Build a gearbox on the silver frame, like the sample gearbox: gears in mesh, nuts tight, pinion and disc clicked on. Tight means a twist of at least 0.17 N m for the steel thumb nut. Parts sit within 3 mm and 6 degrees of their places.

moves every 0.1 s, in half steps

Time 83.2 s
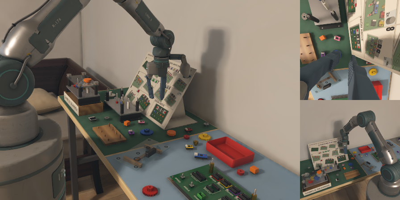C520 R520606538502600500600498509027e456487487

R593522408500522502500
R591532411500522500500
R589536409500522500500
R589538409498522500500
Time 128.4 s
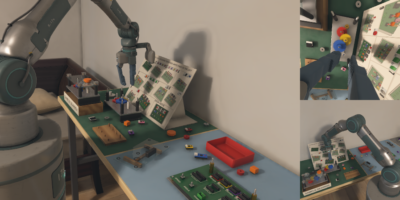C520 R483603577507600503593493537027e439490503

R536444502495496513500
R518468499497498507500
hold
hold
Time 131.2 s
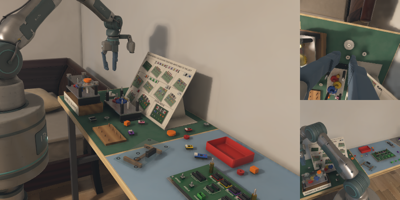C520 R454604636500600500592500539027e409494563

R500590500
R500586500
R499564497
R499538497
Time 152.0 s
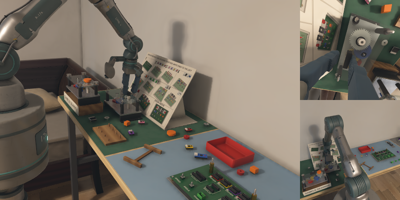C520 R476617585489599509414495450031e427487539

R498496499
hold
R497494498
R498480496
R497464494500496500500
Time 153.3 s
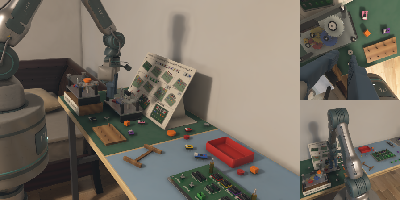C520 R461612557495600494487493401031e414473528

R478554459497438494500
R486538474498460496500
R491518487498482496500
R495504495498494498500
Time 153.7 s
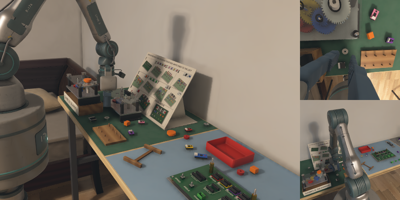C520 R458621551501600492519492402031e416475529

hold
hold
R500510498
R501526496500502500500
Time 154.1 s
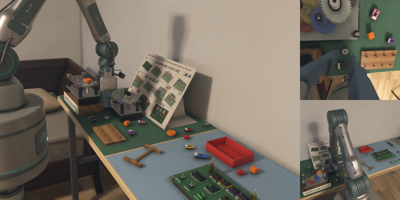C520 R458623551501600491520491402031e417475530

R503544496
R504554499
R502552498502502498500
R500540498
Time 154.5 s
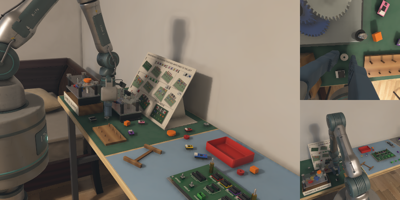C520 R459634551501600492518492402031e424482534

R496530497
R496524499
R498520500
R500516498
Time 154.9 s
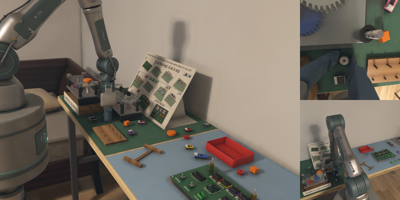C520 R459639551501600492518492402031e428486536

hold
R498500498
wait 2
R498500502500500500484
R497500504
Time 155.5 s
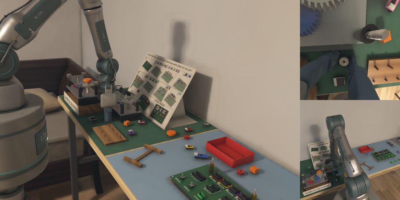C520 R459640551502600492518492402031e428487537

hold
hold
hold
R498496500
R498482500
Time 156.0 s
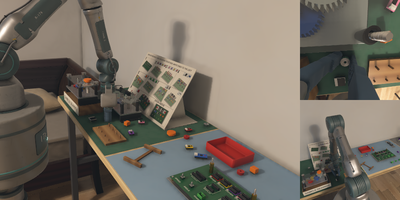C520 R459640551502600492518492402023e428487537

R498458498
R496422497
R500392498500498500500
R514376501498492500500
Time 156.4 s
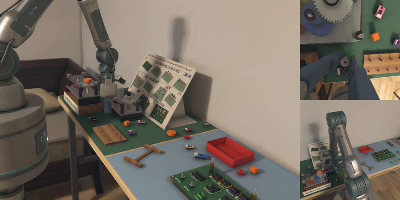C520 R459626552502600492519492402023e419477531

R532382502498484502500
R562422505498474502500
R584466509496466501500
R575502509496470499500
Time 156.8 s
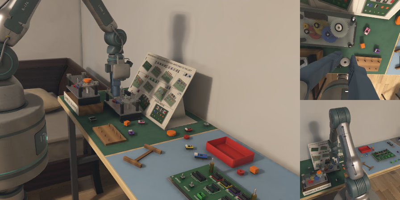C520 R470609553503600491536490407023e415473526

R548514504499482497500
R518510499501492498500
R504500497501496498500
hold
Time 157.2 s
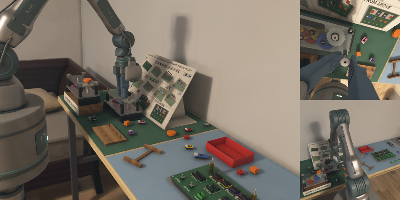C520 R477611554504599490544489411023e419476527

hold
hold
R500502500
R500506500
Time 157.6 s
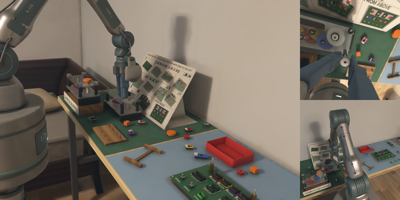C520 R477611554505599490544489411023e419476527

R498506499
R498506499
R498506499
R499508497
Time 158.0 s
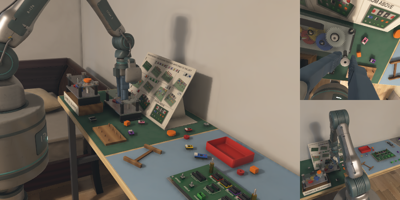C520 R477613554505599490544489411023e420477528

R497508496
R497508496
R498508499
R498508499
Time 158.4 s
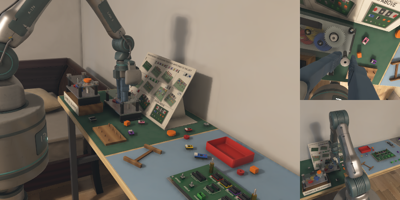C520 R477616554504599490544489411023e422478529

R498508499
R498508499
hold
hold
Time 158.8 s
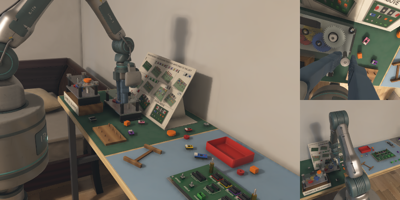C520 R477617554505599490544489411023e422479529

R498500499500518500500
R495500497500538500500
R493500497501560498500
R491500497501580498500
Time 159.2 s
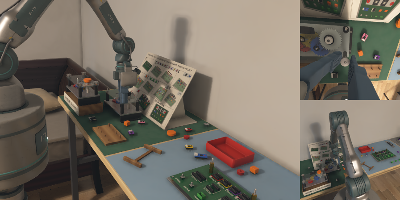C520 R476617553502599489521489403023e423479529

R488500497500598500500
R486500499500610500500
R486500502500614500500
R487500505500616500500
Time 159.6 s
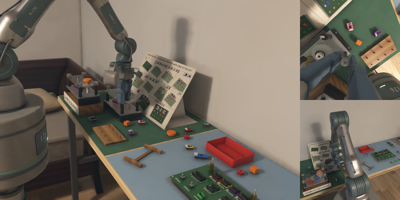C520 R474617553495599491448489415023e424480529

R486500508500616500500
R488500511500616500500
R491500513502616501500
R494500515502616501500
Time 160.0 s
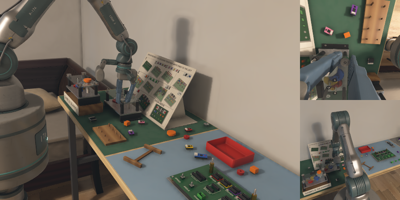C520 R472617554490599496404489473023e425480527

R497500516500616500500
R499502516500616500500
R502502516502616500500
R504502513502614499500
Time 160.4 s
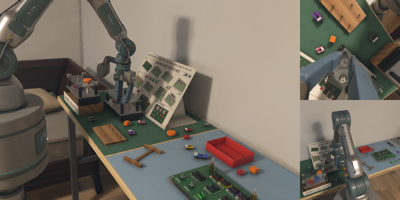C520 R471617557492599506422490562023e424479526

R507502512502614499500
R509502511501616498500
R511502508500616500500
R513502506502616501500
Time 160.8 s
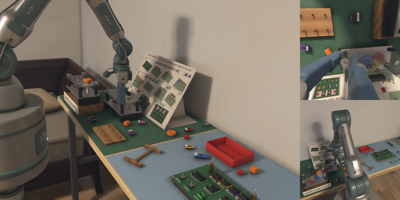C520 R473617559499600510494490599023e423478526

R514502503502616498500
R514502500502614498500
R513502495501612497500
R512502492502612499500
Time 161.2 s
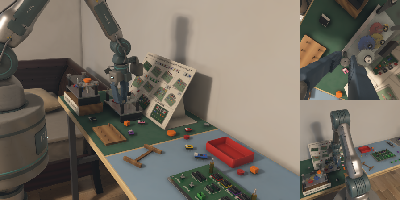C520 R476617559507599507570490571023e421477526

R510502490501610499500
R508502488501610498500
R505502487501612498500
R503502486500614498500
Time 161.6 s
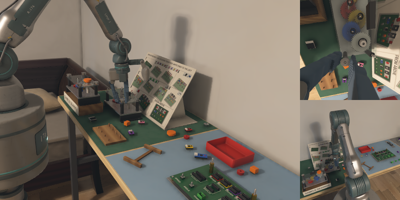C520 R478618557510599500599490499023e421477528

R500502488500600498500
R500502490500578498500
R500502494499546498500
R498500497499518498500
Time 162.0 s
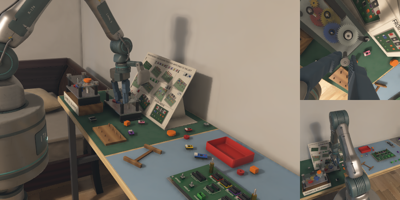C520 R478618555509599495583490446023e422478529

hold
hold
R499500496498496497514
R498498494497486495507
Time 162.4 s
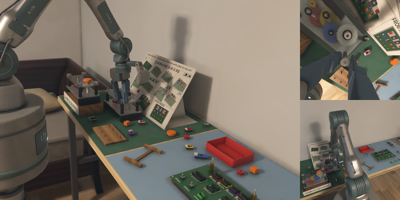C520 R478618555509599494583489445023e422478529

R501498494497462495500
R503498498497438495500
R504496507498416496500
R499498511499402498500
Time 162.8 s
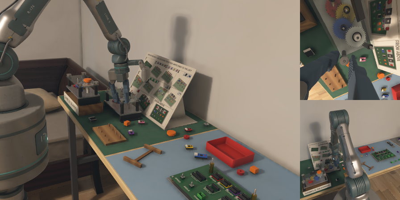C520 R479618556514599498599486493030e421477528

R498498512502398500500
R496496512502400500500
R492496510502400500500
R490498509501402498500
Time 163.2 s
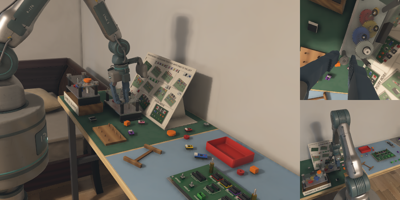C520 R478618559511599508578486561030e421477526

R488498507501400498500
R486496506501396501500
R485496503501392502500
R486498502501390502500
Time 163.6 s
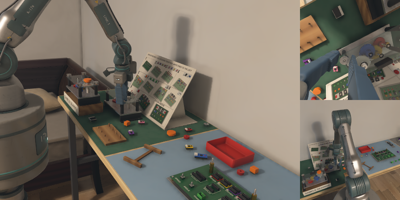C520 R476617560504599514524486596030e422477525

R484498500500388500500
R482498495500388500500
R483496491502386500500
R487496489502386501500
